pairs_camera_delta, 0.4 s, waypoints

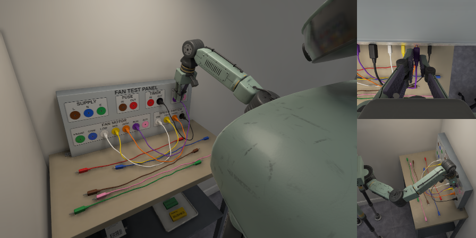R 5 -107 906, -22 72 65, 83 -20 51, 12. Base. Camera 529, 7 -89 -46

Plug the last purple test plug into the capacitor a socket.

position x=-8 y=-3 z=+10 rotation rx=+2.6 ry=-0.7 rz=+1.6 grip=-12 | base forward=+0 left=+0 turn_left=+0.0
